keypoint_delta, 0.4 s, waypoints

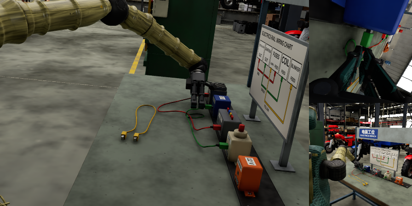R 213 433 1344, -4 45 -89, -6 -89 -45, 7. Camera 477, 3 32 95, 100 -9 0

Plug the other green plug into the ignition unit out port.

R510495498503501501503513506
